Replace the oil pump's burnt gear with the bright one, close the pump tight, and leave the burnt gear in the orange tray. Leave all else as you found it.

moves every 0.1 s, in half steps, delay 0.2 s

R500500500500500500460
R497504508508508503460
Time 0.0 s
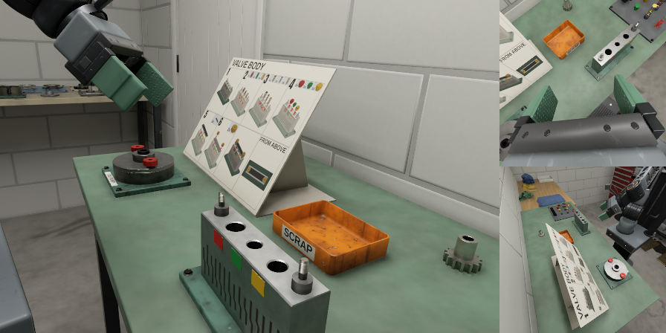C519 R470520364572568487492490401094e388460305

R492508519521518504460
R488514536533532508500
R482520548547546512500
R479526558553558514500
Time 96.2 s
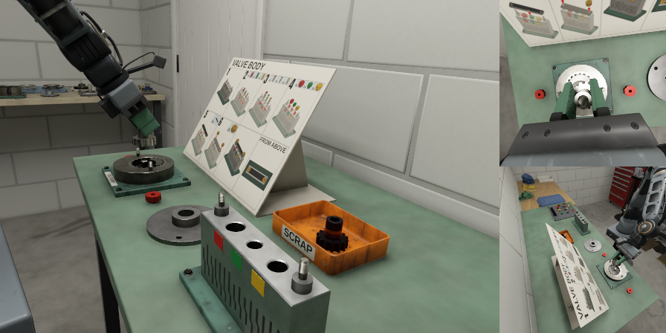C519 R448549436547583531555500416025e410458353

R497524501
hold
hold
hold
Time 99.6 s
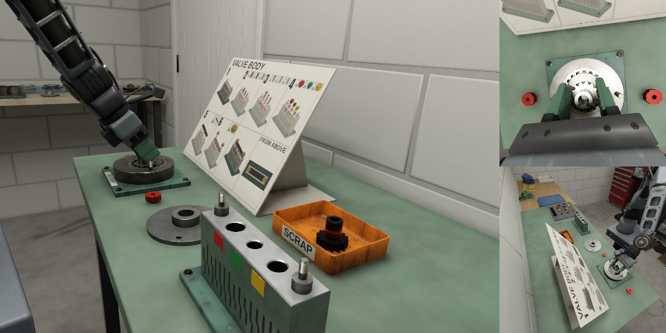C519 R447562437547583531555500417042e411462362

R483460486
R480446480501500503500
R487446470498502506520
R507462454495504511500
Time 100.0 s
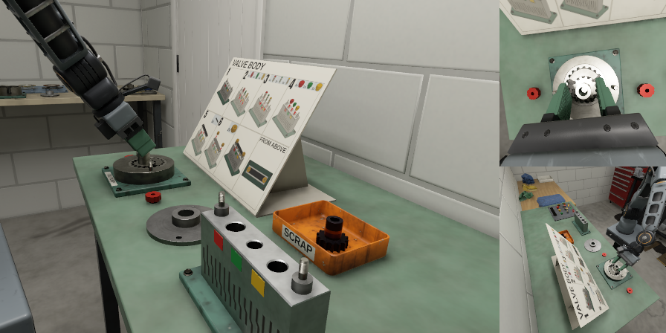C519 R444554434547583531555500417042e409459355

R531486434492508519500
R555504417490512527500
R569516404487514530500
R572520399485516533500
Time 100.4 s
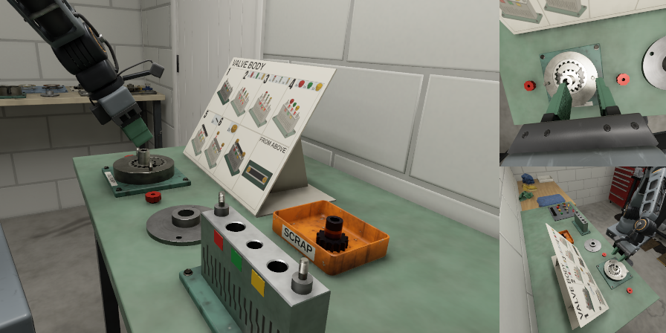C519 R450550421537590525550503414049e409456344

R573520397483516532500
R574518396482516531500
R570518398483516529500
R561518411485514526500
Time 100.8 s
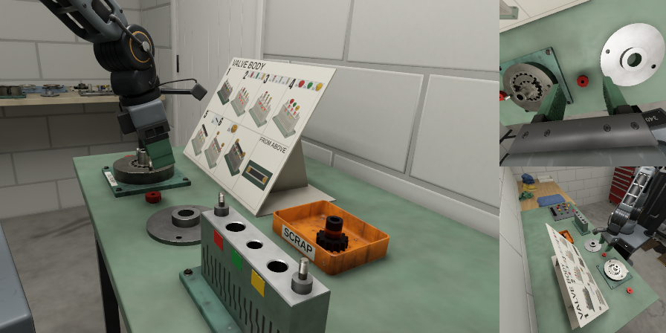C519 R466554399516598511539504408062e414456341

R549520429486512522500
R533524454488508514500
R518522476
R507512490496500502500
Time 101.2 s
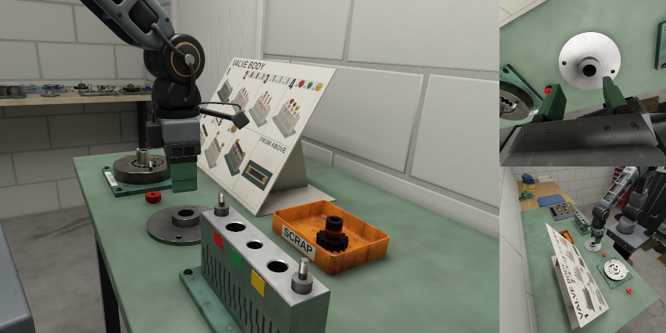C519 R476558384501600502530501405062e422458342

hold
hold
hold
hold
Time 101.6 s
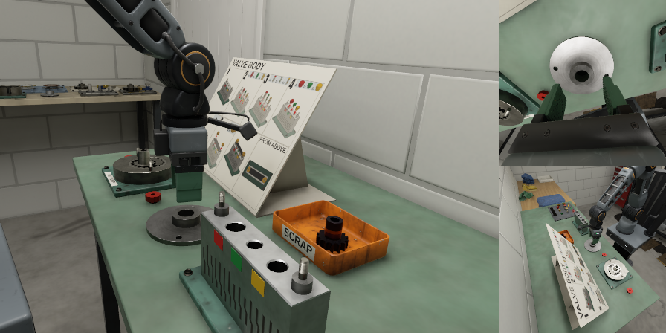C519 R477560383500600500530500405062e424458343

R499518502
R499536502
R501544503
R501542503
R500534500
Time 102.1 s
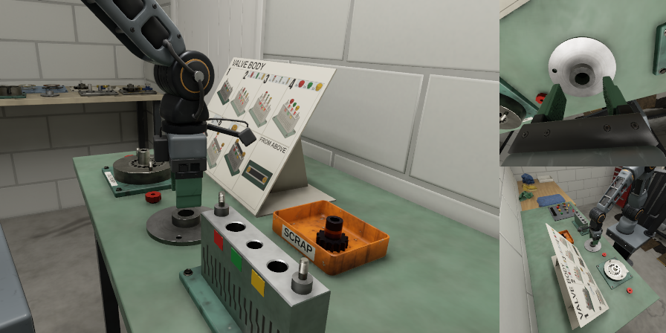C519 R477565383500600500530500405062e427460346

R500526500501502498472
R500516500
R500508500500500500500
R500504500
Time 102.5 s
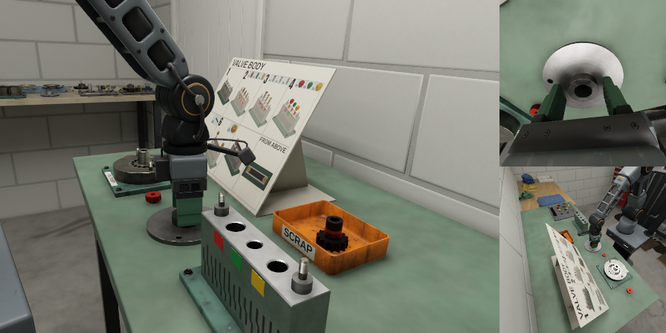C519 R477572384500600500529500404062e430461348

hold
hold
hold
hold
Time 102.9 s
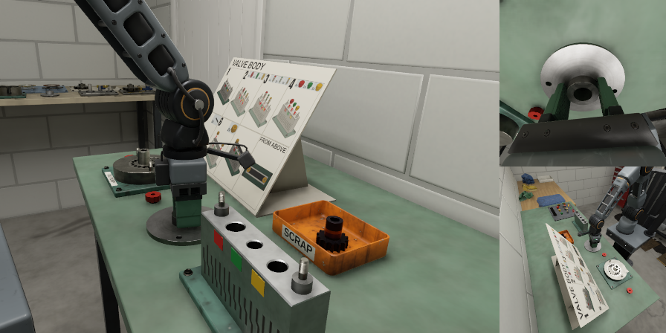C519 R477572384500600500529500404047e430461348

R500480500
R500456500
R500432500
R499422502
R493422514500496500500
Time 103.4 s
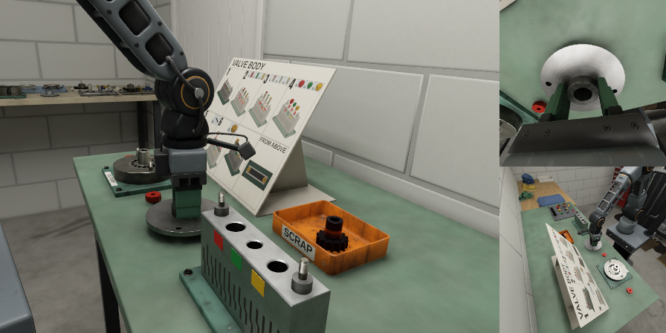C519 R477564383500600500530500404047e426459345

R482434531500490500500
R464454558500482500500
R451476581500476500500
R443490594500472500500
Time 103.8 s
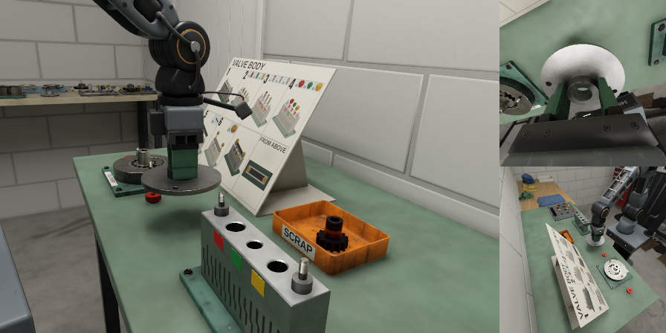C519 R473551390500600500537500407047e419457342

R440498597500470500500
R439500599500470500500
R439500599500470500500
R440500597502470501500
